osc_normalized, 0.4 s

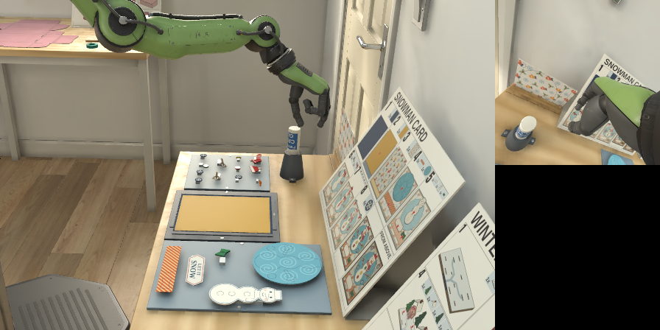R 593 -448 168, 3 -5 -100, 77 -64 6, 16, tips 15 25 125, 15 69 126, 6 43 74, -10 40 66. Base. Camera -122 -1390 645, 45 77 -45, 87 -50 2

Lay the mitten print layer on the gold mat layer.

[0.003, 0.000, 0.002, 0.000, 0.000, 0.000, 0.67, 0.000, 0.000, 0.000, 0.000, 0.000, 0.000, 0.000, 0.000, 0.000, 0.000, 0.000, 0.000, 0.593, 0.006, 0.037]
